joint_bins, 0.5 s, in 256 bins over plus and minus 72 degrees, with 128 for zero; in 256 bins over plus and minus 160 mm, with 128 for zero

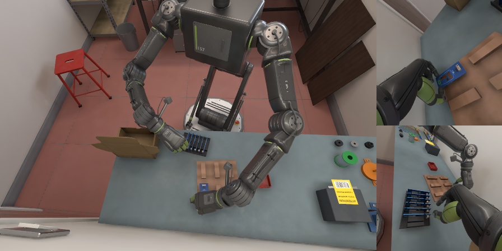R joints 58 18 -58 84 82 -68 -23, 479 54 90, -13 17 -98, 23 96 13, 6, tips 15 32 124, 16 61 126, 6 44 71, -10 40 65, -22 40 58. L joints 63 34 -60 54 89 -57 -57, 644 240 19, 15 6 -99, -49 87 -2, 18, tips 17 -23 106, 17 -68 108, 6 -43 69, -9 -41 61, -21 -40 55. Torso joints 370. Base. Camera 691 263 813, -37 -28 -88, -48 87 -8

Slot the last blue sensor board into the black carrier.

140 122 129 119 119 124 194 13 128 128 128 128 128 128 128 127 130 128 128 128 129 127 129 134 146 126 165 118 131 158 8 128 128 128 128 128 128 128 128 128 128 128 128 128 128 128 129 128 128 128
